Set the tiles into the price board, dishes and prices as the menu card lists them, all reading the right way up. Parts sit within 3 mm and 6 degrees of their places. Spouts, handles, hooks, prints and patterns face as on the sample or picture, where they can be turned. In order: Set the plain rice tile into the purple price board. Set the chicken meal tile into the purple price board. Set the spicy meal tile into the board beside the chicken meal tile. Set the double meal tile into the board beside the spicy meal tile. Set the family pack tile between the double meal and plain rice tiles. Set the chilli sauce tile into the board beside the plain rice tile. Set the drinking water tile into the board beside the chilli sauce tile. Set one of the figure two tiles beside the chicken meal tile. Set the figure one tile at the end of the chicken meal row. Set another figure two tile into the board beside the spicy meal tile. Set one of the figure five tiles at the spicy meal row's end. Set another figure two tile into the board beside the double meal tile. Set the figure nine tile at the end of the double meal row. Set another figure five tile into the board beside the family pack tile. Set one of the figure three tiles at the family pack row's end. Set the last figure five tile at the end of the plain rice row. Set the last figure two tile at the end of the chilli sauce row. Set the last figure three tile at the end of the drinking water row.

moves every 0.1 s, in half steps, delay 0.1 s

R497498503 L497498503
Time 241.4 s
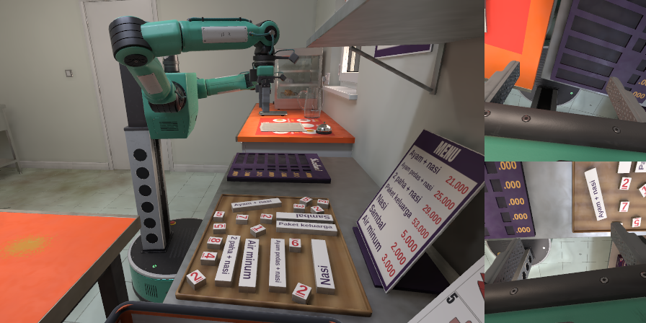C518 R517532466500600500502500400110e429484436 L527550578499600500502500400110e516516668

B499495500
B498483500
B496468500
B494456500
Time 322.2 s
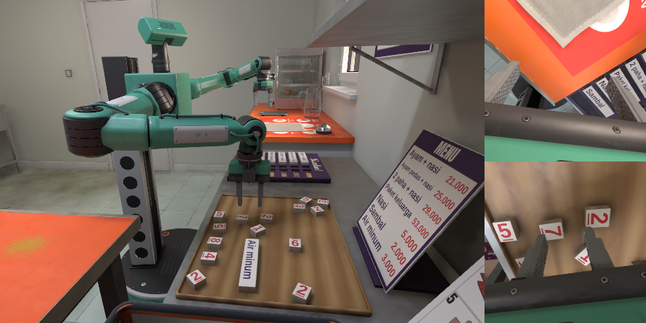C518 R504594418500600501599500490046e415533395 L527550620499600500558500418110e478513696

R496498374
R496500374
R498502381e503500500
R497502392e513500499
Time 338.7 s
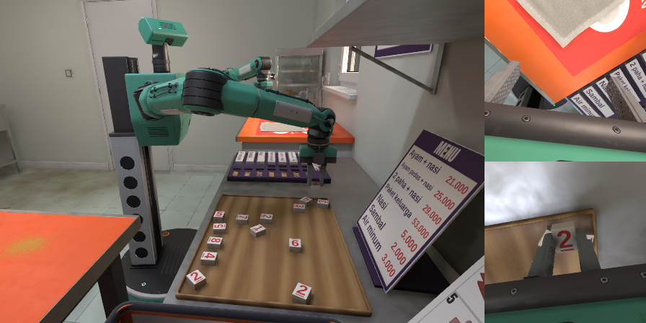C518 R560593458501600500597499475027e481513418 L528550620499600500558501418110e478513696

R512498615500572500500e559490557
R512498615503572500500e558488561
R512498615501572499500e558488567
R512498612500570500500e557492572
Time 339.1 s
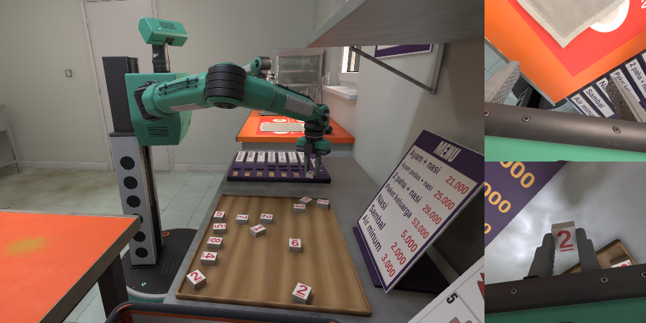C518 R563593483500600500570500429027e493510431 L528550620499600500558501418110e478513696

R514500614500570500500e555496575
R512502612501572499500e552498578
R511506608501570499500e547500579
R511508599501564499500e542500579
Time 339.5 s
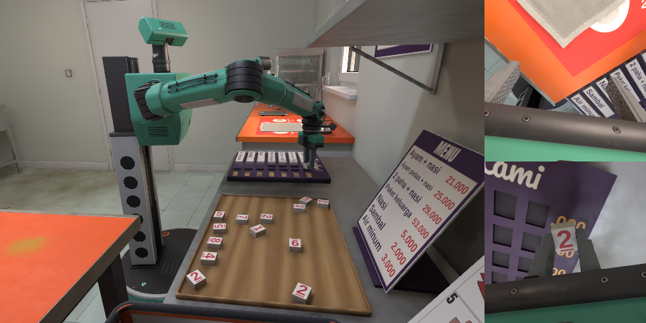C518 R566594508500600500524500403027e504509448 L528550620499600500558500418110e478513696

R508508578501550499500
R504508554501534499500
R502506528501518499500
R501504510500508500500
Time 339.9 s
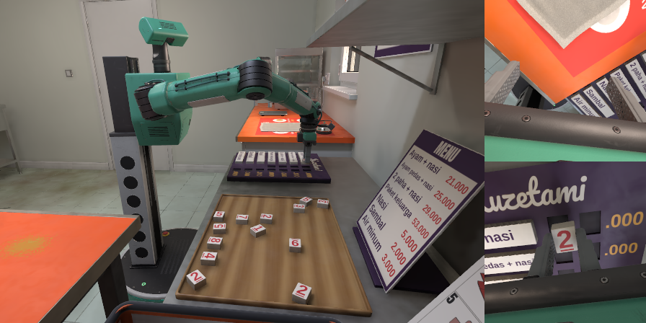C518 R568596523500600500493500400027e509509457 L528550620499600500558500418110e478513696

R499502501
hold
hold
hold
hold
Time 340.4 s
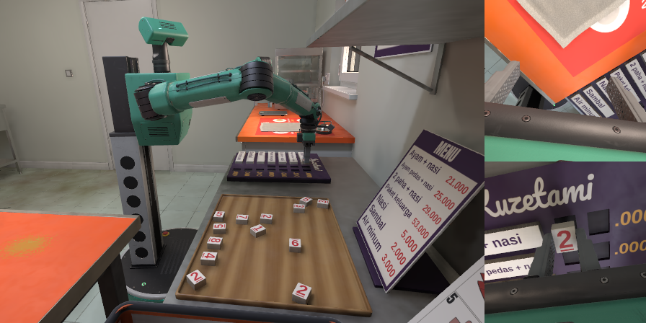C518 R568596524500600500490500401027e509510459 L527550620499600500558500418110e478513696

R497498497
R497498494
hold
hold
hold
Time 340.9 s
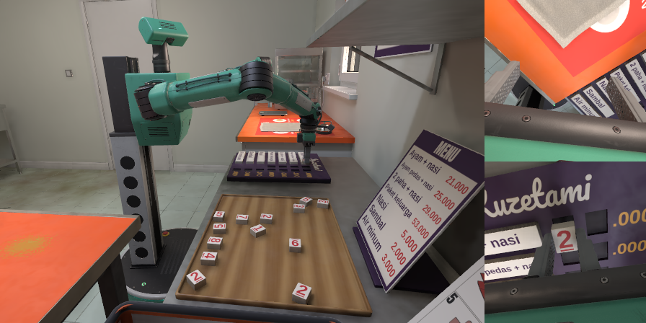C518 R568596523500600500490500401027e509510458 L527550620499600500558500418110e478513696

R497508500
R499518499
R499522499
R500518500
R499514499
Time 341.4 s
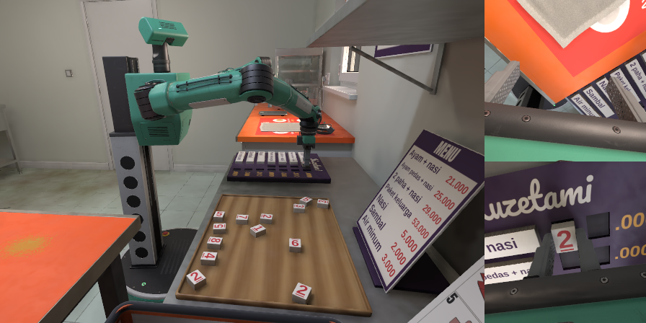C518 R568600523500600500490500401027e510512459 L528550620499600500558500418110e478513696

R497508500
R497504500
hold
hold
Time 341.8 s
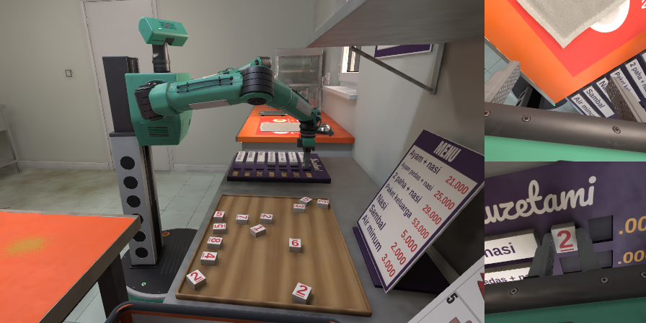C518 R568602524500600500490500401027e510513459 L527550620499600500558500418110e478513696

R499502499500500500510
R499500499500500500507
R499500499
hold
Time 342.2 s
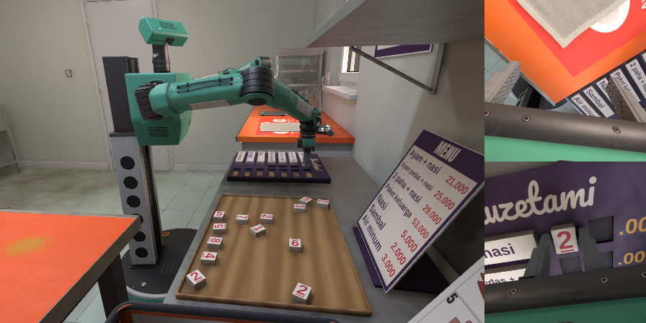C518 R568602524500600500490500401034e510513459 L528550620499600500558500418110e478513696

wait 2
R499492499e500492506
R499484499
R497474500
R496470496
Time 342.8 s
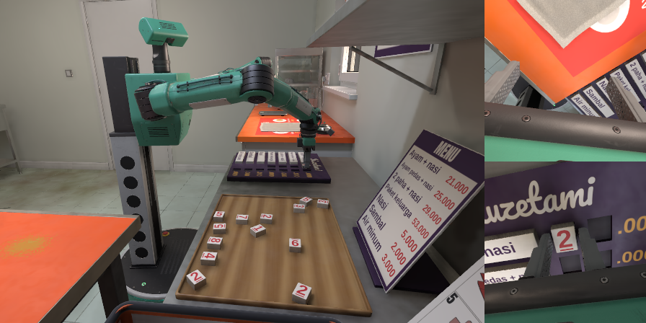C518 R568600524500600500490500401034e510511459 L528550620499600500558500418110e478513696

R488468481500498500500
R480472464500496500506
R469482438500492500500
R457492414500488500500e460492425
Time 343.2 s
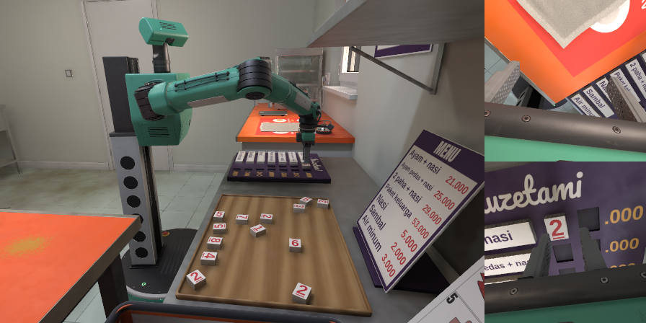C518 R566594518500600500492500400040e505508451 L528550620499600500558500418110e478513696

R448496395500484500500e446494411
R444496388500482500500e436498406
R440500384501480501500e429502407
R441498385501480501500
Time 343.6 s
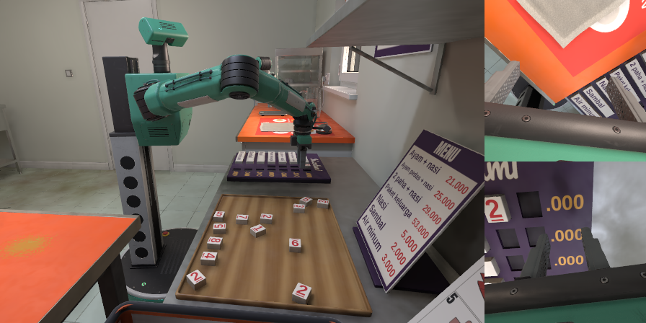C518 R554594496501600500504500400040e491506430 L527550620499600500558500418110e478513696

R441498385499480501500
R442498387499482501500e409532415
R442500387499482501500e409540424
R441500385500480500500e404534434
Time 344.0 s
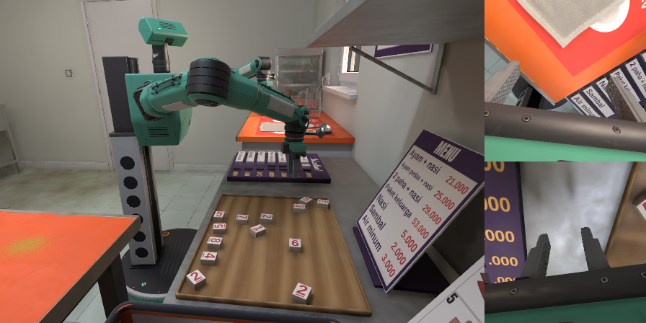C518 R542594471500600501519501402040e471512411 L527550620499600500558500418110e478513696

R441498385500480500500e398524442
R441498385499482501500
R441498388499482501500
R442498387499480499500
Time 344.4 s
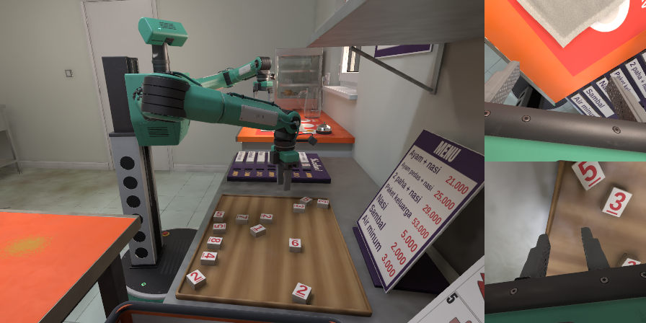C518 R530594445500600501533501406040e447519399 L527550620499600500558500418110e478513696

R442500387499480499500
R441502388499482501500
R444504394499482501500
R449506402499482501500
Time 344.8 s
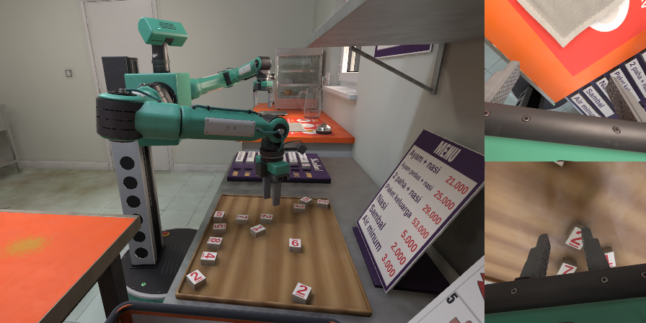C518 R517594421501600501546500411040e425528395 L527549620499600500558500418110e478513696

R460506422499486501500
R472506447500490500500
R484504471
R493502490
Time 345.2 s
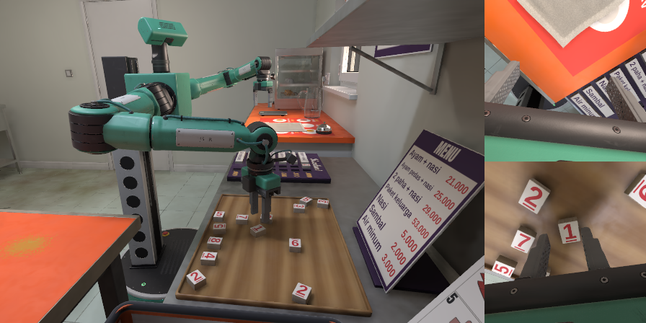C518 R510596405500600501555501416040e417532395 L527550620499600500558501418110e478513696

R499500499497500500500
R499498501
hold
hold
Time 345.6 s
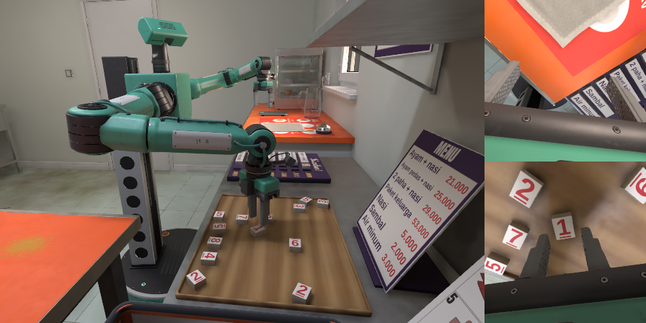C518 R509597404500600500555500416040e417532395 L528550620499600500558501418110e478513696

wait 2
R498496504
hold
R498496504
hold
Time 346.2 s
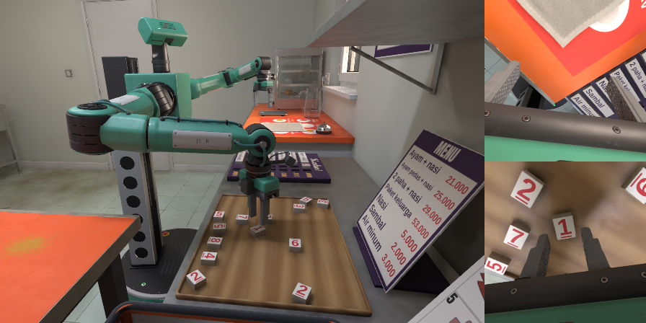C518 R509597405500600500555500416040e417532395 L527550620499600500558501418110e478513696

hold
R497510503
R497522503
R499528501
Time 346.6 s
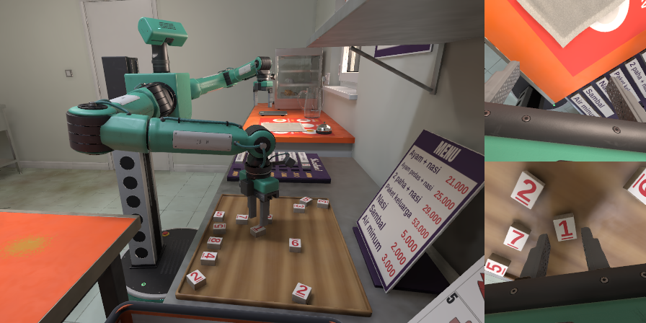C518 R509599405500600500555500416040e417531395 L527550620499600500558501418110e478513696

R497526500
R497520500
R499514501
R499508501
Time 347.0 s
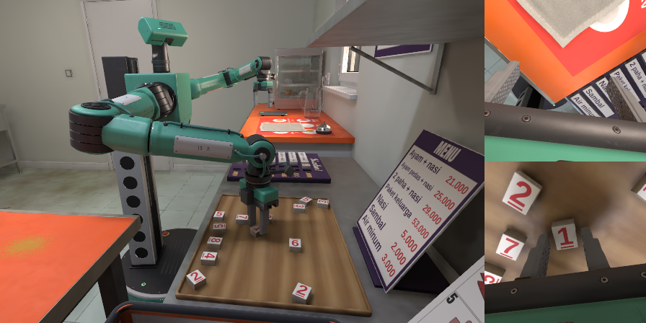C518 R509604405500600500555500416040e418531395 L527550620499600500558501418110e478513696

R499502501
R499500501
R499498501500500500460
hold
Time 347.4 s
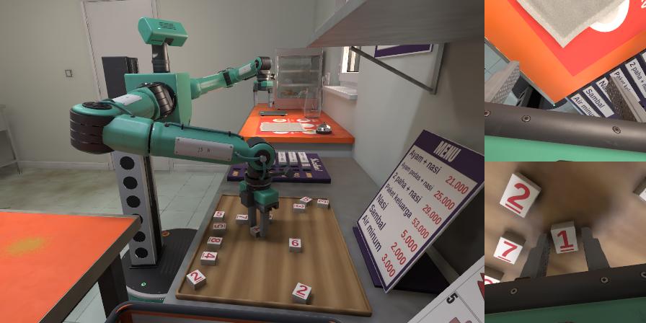C518 R509605405500600500555500416027e418531395 L527550620499600500558501418110e478513696

hold
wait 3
R497488503
R497476503
R499464501
